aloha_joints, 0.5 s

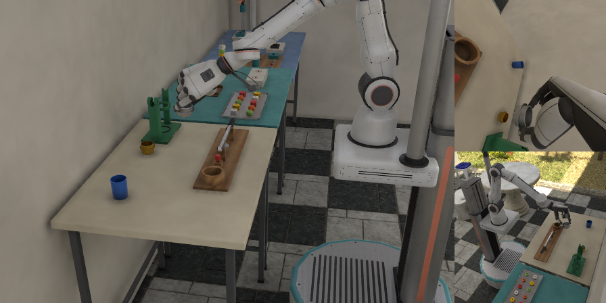R joints -8 8 119 -67 -6 5, 707 81 223, 60 -40 -70, 53 85 -3, 32, tips 22 30 176, 22 102 178, 9 64 89, -15 60 80, -31 60 72. Torso joints 505. Camera 217 1663 875, 19 -87 -45, -98 -20 -1
[-0.141, 0.136, 2.078, -1.165, -0.100, 0.094, 0.23, 0.022, 0.030, 0.176, 0.022, 0.102, 0.178, 0.009, 0.064, 0.089, -0.015, 0.060, 0.080, -0.031, 0.060, 0.072, 0.505]

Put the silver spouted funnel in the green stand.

[-0.086, 0.279, 1.794, -1.025, 0.229, -0.051, 0.12, 0.023, 0.041, 0.175, 0.023, 0.092, 0.176, 0.009, 0.064, 0.088, -0.015, 0.061, 0.080, -0.031, 0.060, 0.072, 0.505]
